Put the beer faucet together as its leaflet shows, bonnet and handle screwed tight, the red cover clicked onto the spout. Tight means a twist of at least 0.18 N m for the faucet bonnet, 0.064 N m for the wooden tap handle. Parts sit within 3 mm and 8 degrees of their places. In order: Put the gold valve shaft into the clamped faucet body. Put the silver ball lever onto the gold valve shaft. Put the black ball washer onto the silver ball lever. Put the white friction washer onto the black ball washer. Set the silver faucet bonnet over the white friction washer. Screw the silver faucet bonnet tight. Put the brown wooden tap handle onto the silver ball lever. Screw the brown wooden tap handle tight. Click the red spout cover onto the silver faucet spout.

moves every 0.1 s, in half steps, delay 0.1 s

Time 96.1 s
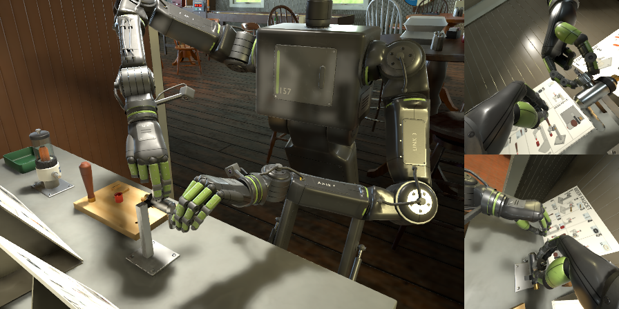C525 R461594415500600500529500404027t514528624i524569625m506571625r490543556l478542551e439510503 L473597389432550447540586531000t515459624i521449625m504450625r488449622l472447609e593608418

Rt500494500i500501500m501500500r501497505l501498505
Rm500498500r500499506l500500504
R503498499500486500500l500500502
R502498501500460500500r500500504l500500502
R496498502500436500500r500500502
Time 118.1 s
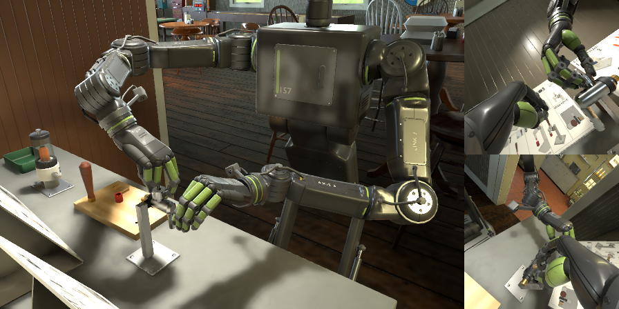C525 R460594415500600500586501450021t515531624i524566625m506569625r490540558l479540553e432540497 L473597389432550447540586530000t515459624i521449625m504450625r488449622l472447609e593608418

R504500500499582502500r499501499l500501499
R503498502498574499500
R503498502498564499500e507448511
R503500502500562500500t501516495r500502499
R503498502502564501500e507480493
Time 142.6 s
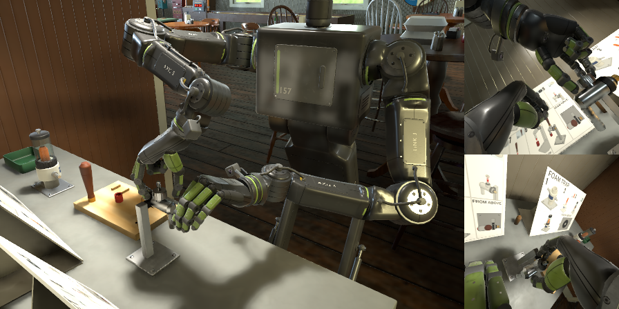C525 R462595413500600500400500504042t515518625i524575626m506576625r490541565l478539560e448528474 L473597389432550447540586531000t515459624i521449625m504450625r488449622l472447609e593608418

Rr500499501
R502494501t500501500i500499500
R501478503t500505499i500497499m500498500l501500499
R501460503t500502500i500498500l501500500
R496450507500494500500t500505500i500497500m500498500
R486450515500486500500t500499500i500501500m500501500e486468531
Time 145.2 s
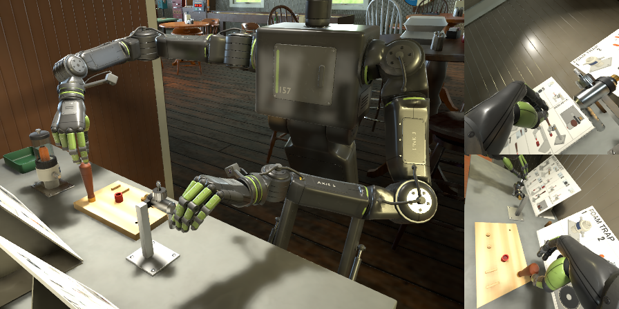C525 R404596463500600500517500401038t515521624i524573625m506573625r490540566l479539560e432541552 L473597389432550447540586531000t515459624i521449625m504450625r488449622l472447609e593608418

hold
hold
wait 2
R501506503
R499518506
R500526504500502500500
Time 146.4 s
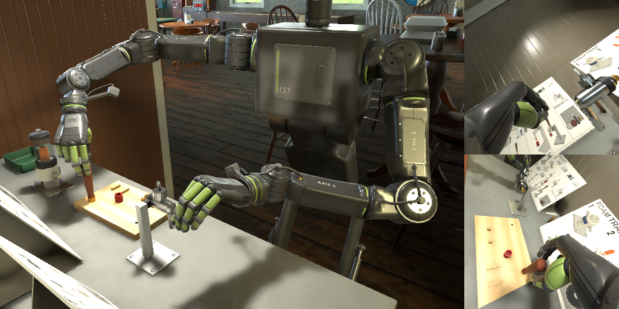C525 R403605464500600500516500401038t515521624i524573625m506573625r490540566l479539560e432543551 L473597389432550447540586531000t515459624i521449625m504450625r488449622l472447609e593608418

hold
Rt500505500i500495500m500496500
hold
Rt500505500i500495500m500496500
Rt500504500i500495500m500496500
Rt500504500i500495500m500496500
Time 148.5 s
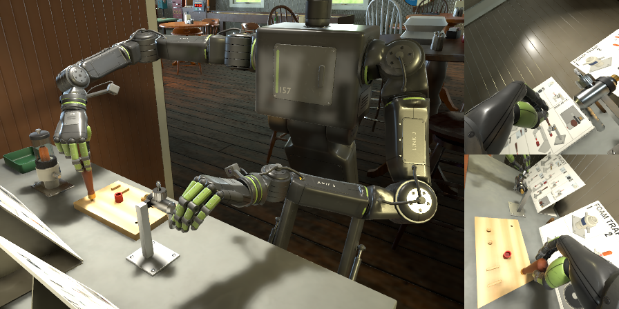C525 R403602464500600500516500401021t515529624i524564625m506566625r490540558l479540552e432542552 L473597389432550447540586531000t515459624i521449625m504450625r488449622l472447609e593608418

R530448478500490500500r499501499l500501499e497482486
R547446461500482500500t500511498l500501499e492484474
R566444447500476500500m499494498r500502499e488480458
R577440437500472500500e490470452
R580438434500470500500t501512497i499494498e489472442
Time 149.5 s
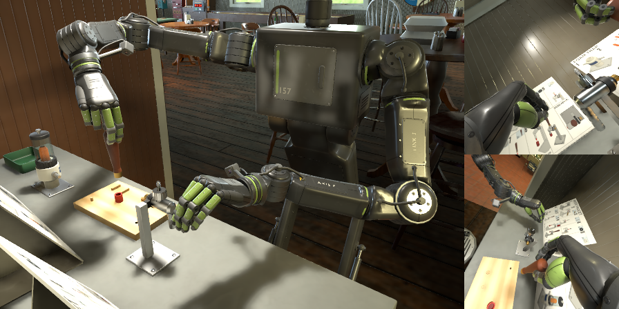C525 R434573437500600500555500417021t515529624i524563625m506566625r490543556l478542551e429529529 L473597389432550447540586531000t515459624i521449625m504450625r488449622l472447609e593608418

R585450430498468499500e516468409
R584452432498468499500e523468409
R573460442500472500500e525478417
R561476455500478500500e522488434
R535500474500488500500
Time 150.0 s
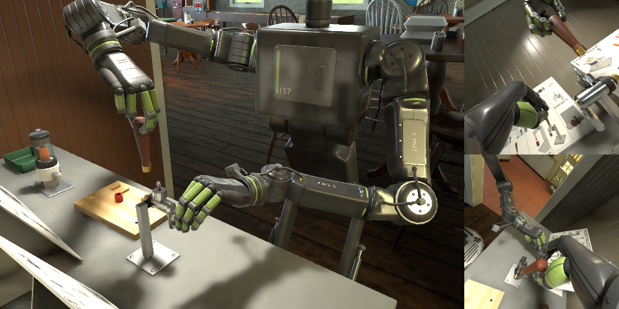C525 R456560418500600500577500437021t515529624i524563625m506566625r490543556l478542551e433522505 L473597389432550447540586531000t515459624i521449625m504450625r488449622l472447609e593608418

R514518492
R502516501
R501504503498500499500
hold
hold
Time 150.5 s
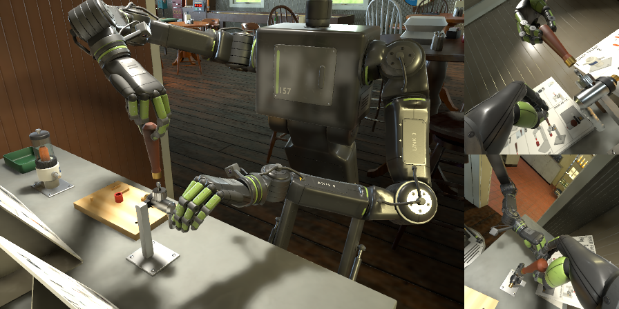C525 R460562415500600500581500441021t515529624i524563625m506566625r490543556l478542551e435522500 L473597389432550447540586531000t515459624i521449625m504450625r488449622l472447609e593608418

hold
hold
hold
R504504500499500502500
R504510500
R504508500499500502500
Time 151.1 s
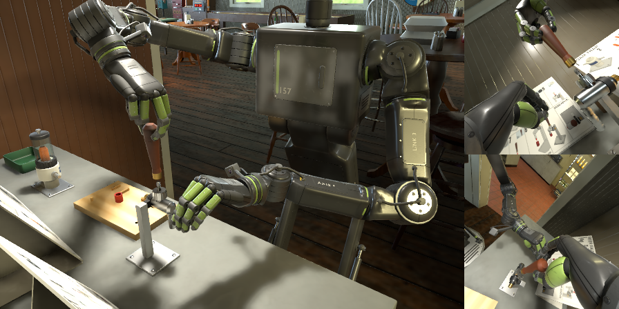C525 R460563415500600500581500441021t515529624i524563625m506566625r490543556l478542551e435523500 L473597389432550447540586531000t515459624i521449625m504450625r488449622l472447609e593608418

hold
hold
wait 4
R504500500
R504502500
R504504500t501513496m500493497
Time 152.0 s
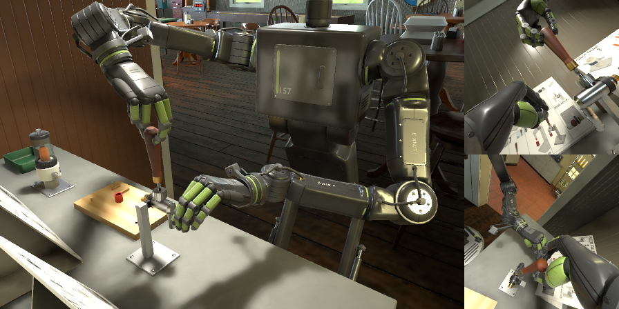C525 R460564414499600499581500441021t515529624i524563625m506566625r490543556l478542551e434523500 L473597389432550447540586531000t515459624i521449625m504450625r488449622l472447609e593608418

R503502502
R503500502
hold
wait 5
R502500501
R502502501t500512497m501494498
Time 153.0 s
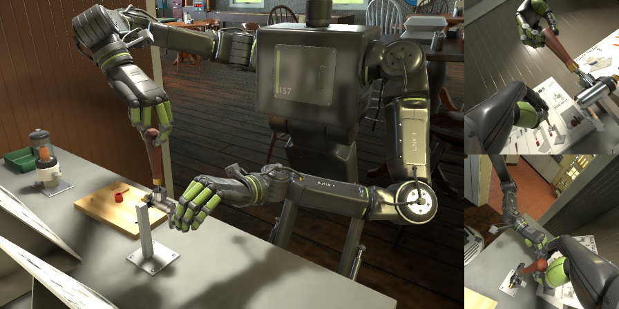C525 R460565415499600499581500441021t515529624i524563625m506566625r490543556l478542551e434524500 L473597389432550447540586531000t515459624i521449625m504450625r488449622l472447609e593608418

R503504499
R504504500500504500500
R506502501499520502500
R503500502499542502500t501511497i498495499
R503500502500562500500e498470538
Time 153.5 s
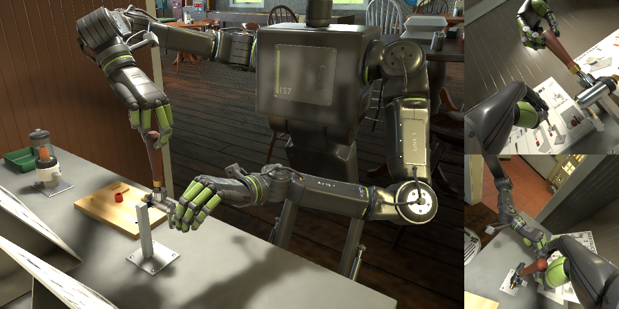C525 R461567414499600499574500433021t514529624i524563625m507566625r490543556l478542551e434524502 L473597389432550447540586531000t515459624i521449625m504450625r488449622l472447609e593608418

R504500500500574500500
R506498499499578502500
R506498499499580502500e522440518
R506498499500580500500
R506498499500578500500
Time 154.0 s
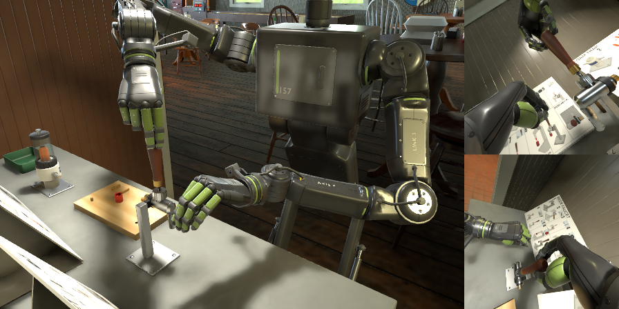C525 R461567414498600500513500401021t514529624i523564625m507566625r490543556l478542551e436512510 L473597389432550447540586531000t515459624i521449625m504450625r488449622l472447609e593608418

R506498499500580500500e532454475
R506498499497582501500
R507498497499582502500
R507498497500582500500
R504496498500572500500
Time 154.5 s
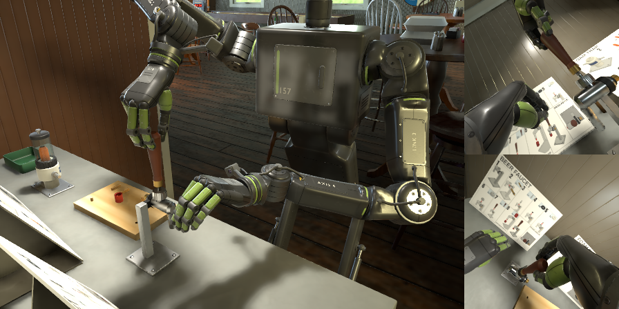C525 R462567414499600501448500415021t514529624i523564625m507566625r490543556l478542551e446499503 L473597389432550447540586530000t515459624i521449625m504450625r488449622l472447609e593608418

R506496499500558500500
R506496499500534500500t503510497
R506496499500512500500
hold
hold
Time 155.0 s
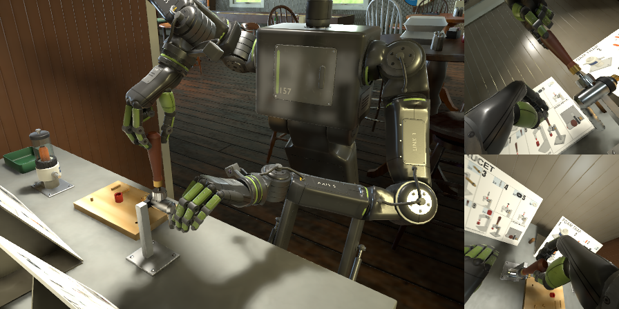C525 R461567413499600501417499444021t514529624i523563625m507566625r490543556l478542551e453495494 L473597389432550447540586531000t515459624i521449625m504450625r488449622l472447609e593608418

R506496499501526498500e522492476
R506498499500554500500
R505498496500578500500
R505496496500594500500e537528424
R505498496501602498500e525550421
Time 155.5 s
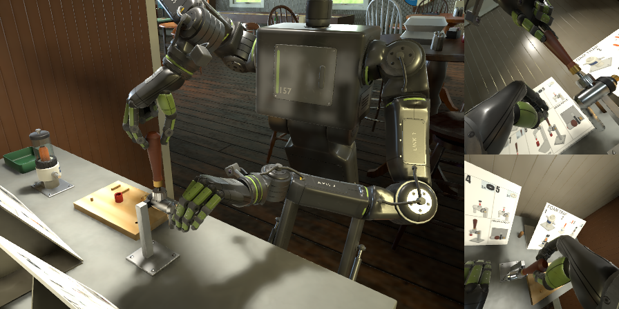C525 R461567413499600501401500486021t514529624i523563625m507566625r490543556l478542551e459493486 L473597389432550447540586531000t515459624i521449625m504450625r488449622l472447609e593608418

R504498498501602498500
R504498500501602498500t502509498i500496499m499492497
R503498502501604498500
R503498502501604498500e531548446
R503500502501600498500e544532452
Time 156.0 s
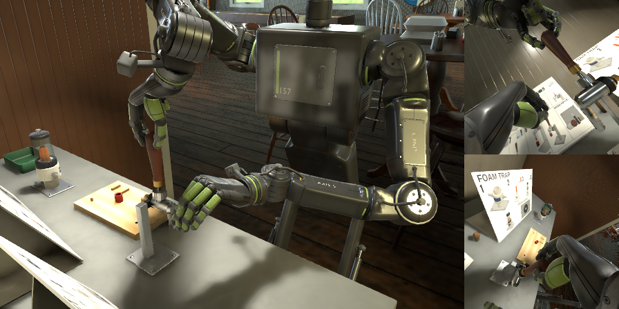C525 R460567413501600501432500573020t516530624i524563625m506568625r490543556l478542551e467505469 L473597389432550447540586531000t515459624i521449625m504450625r488449622l472447609e593608418

R505500503501584498500e557514460
R508498502498566499500e548508471
R508498502497536498500e523506486
hold
Rt498508498
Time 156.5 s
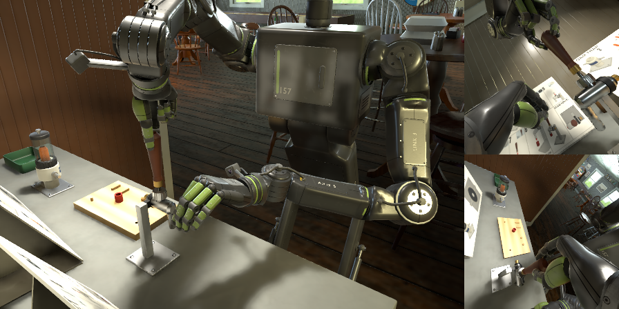C525 R459567413501600500484500599020t517530624i524563625m506567625r490543556l478542551e477508461 L473597389432550447540586531000t515459624i521449625m504450625r488449622l472447609e593608418

hold
Rt499506499i499496499m500493498
Rt500502499i500499499m500498499
Rt500499500i500501500m500501500
R507500500t500497500i500503500m500503500
Rt500495500i500505500m500505500
R506498501500500500500t499493501i499509500m500506500r500500503l500499504
R503498502i499508500m500504500r500499504l500499503
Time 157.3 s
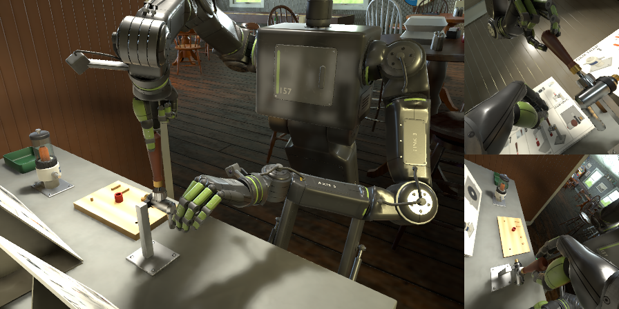C525 R460567413501600500484500599029t517526624i524569626m506572625r490543556l478541551e477508461 L474597389432550447540586531000t515459624i521449625m504450625r488449622l472447609e593608418

Rt499496500i500504500m500499500r500498507l501498506
R501498503500496500500t499498500i500499500m500498500r500499504l500499503
R502498501501472498500t499499500r499501503l500500503e493498503
R503498502501442498500r500500502l500500502e479488515
R503496502499414502500r500500502e470472533
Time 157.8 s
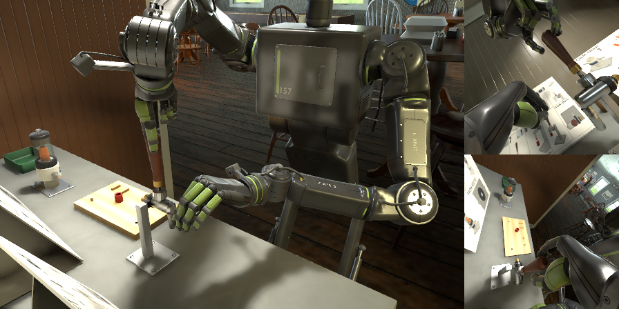C525 R460567412502600501470500595037t516521624i523573626m506573625r490542563l478540557e477508461 L474597389432550447540586531000t515459624i521449625m504450625r488449622l472447609e593608418

R505496503499394502500
R507494504499386502500r500499501l501500501e458460554
R507496504497386501500r500499501e439476561
R502498504498388499500r500499501e430490567
R502498504500386500500
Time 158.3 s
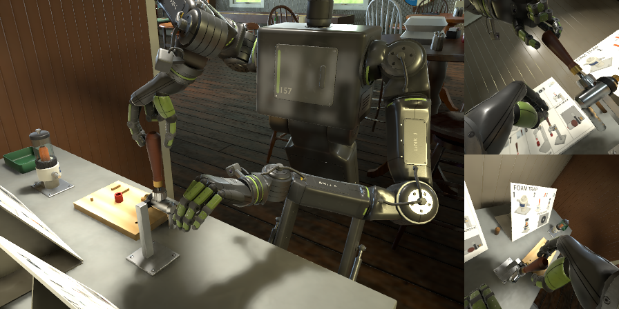C525 R462567413500600500403500524037t515521625i523573626m506573626r490540565l479539559e465499475 L474597389432550447540586531000t515459624i521449625m504450625r488449622l472447609e593608418

R503498507500386500500
R505498508500386500500e429512588
R502498508500386500500e428526590
R500500507500388500500
R498502508500398500500e443548570
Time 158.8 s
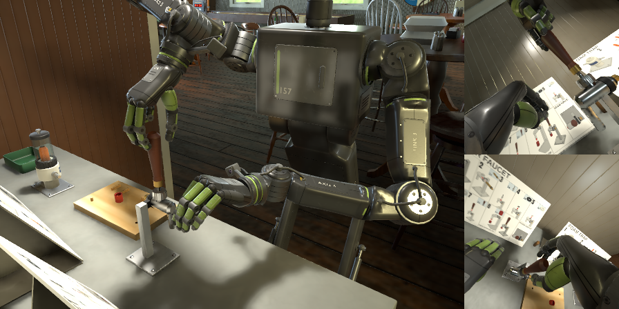C525 R463566414500600500434500425037t515521625i523573626m506573625r490540566l479539559e446501497 L474597389432550447540586530000t515459624i521449625m504450625r488449622l472447609e593608418

R497500505501410498500e458546554
R496500502501416498500
R497500501501420498500
R497500501501420498500
R497500501501420498500
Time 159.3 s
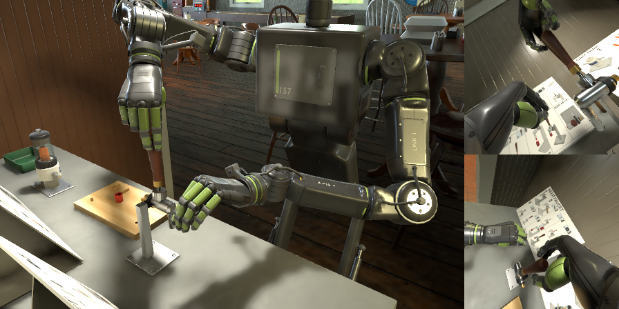C525 R462566415499600500512500401037t515521625i523573626m506573625r490540566l479539559e435514510 L473597389432550447540586531000t515459624i521449625m504450625r488449622l472447609e593608418

R499500502501418498500
R499500502501414498500
R497500501500406500500
R498498499500396500500e521532419
R499498497500388500500
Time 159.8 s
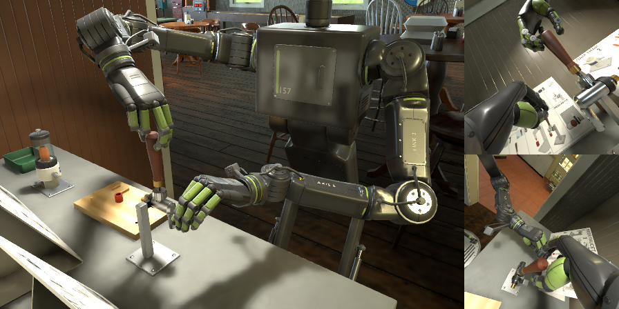C525 R460567415500600500580500441037t515521625i523573626m506573625r490540566l479539559e433527502 L473597389432550447540586531000t515459624i521449625m504450625r488449622l472447609e593608418

R502498497500384500500e557510385
R502498497500396500500
R503498499500414500500t500501500i500498500m500499500
R503498502502446501500t500505500i500494500m500495500
R502498504502476504500m500495500
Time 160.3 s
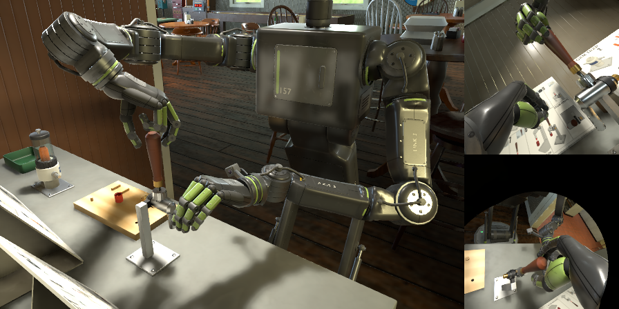C525 R460567413502600499596499528035t515522625i523572626m506572625r490540566l479539559e446531476 L474597389432550447540586531000t515459624i521449625m504450625r488449622l472447609e593608418

Rt500505500i500494500m500495500
Rt500505500i500499500m500495500
R499498502t499504500m500499500
Rt499505500
hold
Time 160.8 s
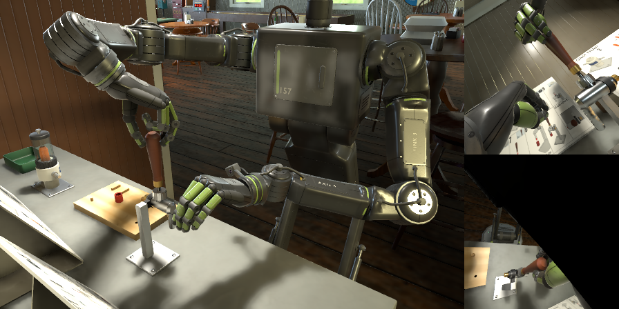C525 R460567413500600500594500533024t515529625i524568626m506568626r490540566l479539559e449530473 L474597389432550447540586531000t515459624i521449625m504450625r488449622l472447609e593608418

Rt500501499i500497499m500497499
Rt501505498i500494498m500494498r500500499l500500499
Rt501509497i499492498m500492497r500500497l500500497
Rt501511497i499492498m500492497
Rr500500497l501500497
R501498503500518500500r500500497e490492513
R501498503500546500500l501501498
R501498506499574502500r500500497l500500498
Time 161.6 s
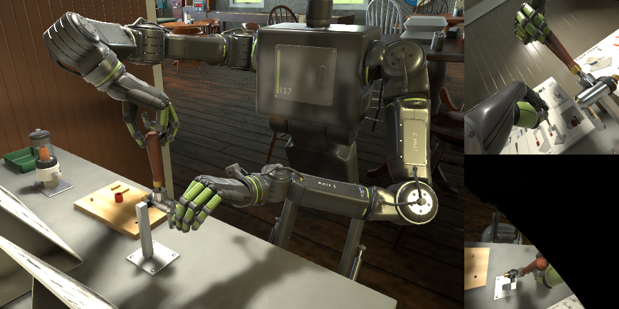C525 R460567413500600501596500528021t515531624i524567625m507567625r490540562l479539555e448530474 L474597389432550447540586531000t515459624i521449625m504450625r488449622l472447609e593608418

R503498507497596501500
R503498507497610501500t501511497r500501497l500500498e443492608
R504498505498614499500
R507498504498608499500
R508498502498600499500i499494499r499501499l500501499e488464570
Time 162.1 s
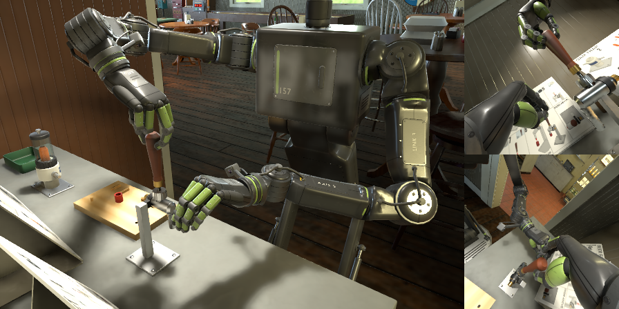C525 R460567414499600500583501444021t515531624i524566625m507567625r490541558l479540552e434528498 L473597389432550447540586531000t515459624i521449625m504450625r488449622l472447609e593608418

R508498502498594499500e503442549
R508498502498588499500e512438533
R511498502499582502500r500501499l500501499
R511496502499582502500
R510496499497582501500
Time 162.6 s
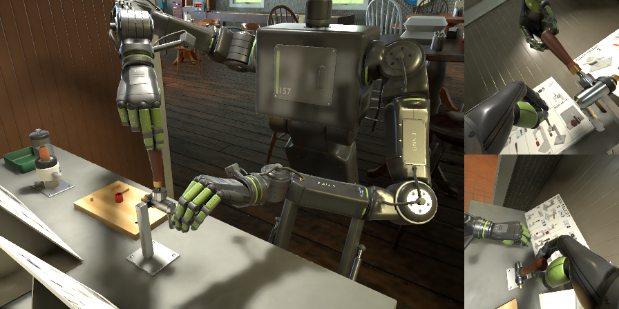C525 R461567415500600500513500401021t514531624i524566625m507567625r490542557l478541551e435514511 L473597389432550447540586531000t515459624i521449625m504450625r488449622l472447609e593608418

R510498499498584499500e528462466
R510496499500592500500e527478444
R509496496500604500500e542474425
R510496495499610502500t504511497r500501500e559466412
R509496494501610503500e568472408
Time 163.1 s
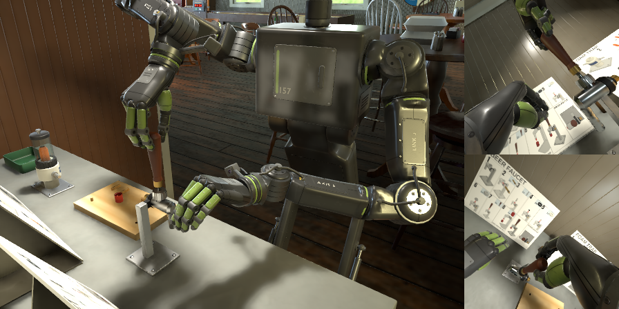C525 R461567414501600500433501425021t514531624i524566625m507567625r490542556l478542551e443504500 L473597389432550447540586530000t515459624i521449625m504450625r488449622l472447609e593608418

R506496494499612502500e571484407
R506496494499612502500e569498411
R504496493500612500500e564514415
R503498495500612500500e562520423
R501498494500612500500
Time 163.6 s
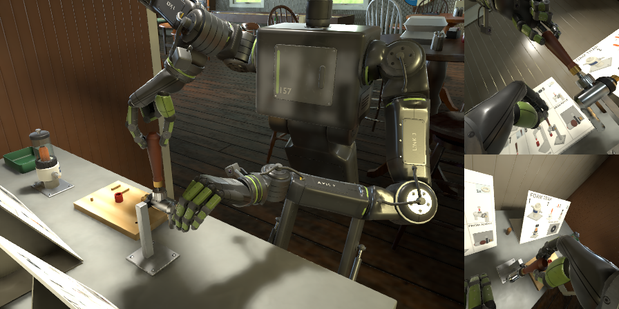C525 R461567413501600500402501520021t515531624i524566625m506568625r490543556l478542551e460502478 L473597389432550447540586531000t515459624i521449625m504450625r488449622l472447609e593608418

R501496494500612500500
R500498496500600500500e541540448
R501498498502578501500e550516460
R503496499499548502500e539502475
R504496498497520501500
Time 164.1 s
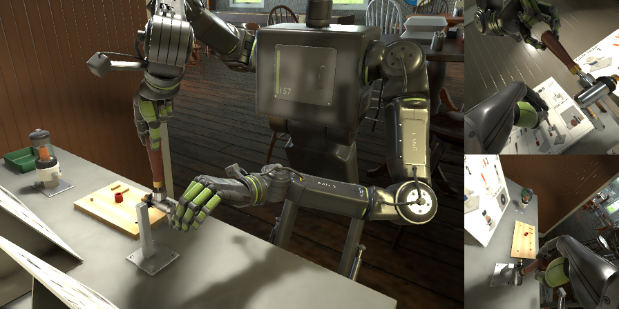C525 R460567413500600501458499591021t516532624i524566626m507569626r490543556l478542551e472509463 L473597389432551447540586531000t515459624i521449625m504450625r488449622l472447609e593608418

hold
hold
R506498499500500500500t501508498
Rt500503499i499497499m500496499
Rt500499500i500501500m500501500
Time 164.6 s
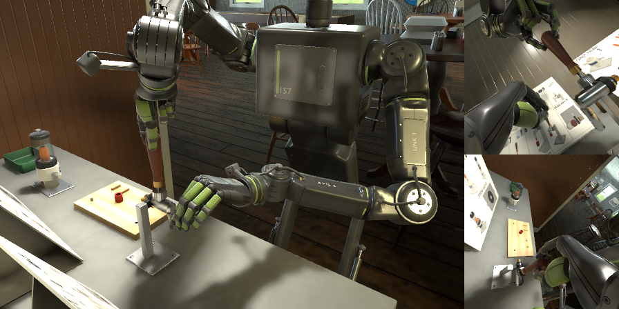C525 R460567412500600500467500594021t517532624i524566626m507569626r490543556l478542551e474509462 L473597389432550447540586531000t515459624i521449625m504450625r488449622l472447609e593608418

Rt500497500i500503500m500503500
Rt500495500i500504500m500504500
Rt499492500i500505499m500505499r500498502l500499501
Rt499492500i499504499r500499504l501498505
Rm500501500r500499503l500499504
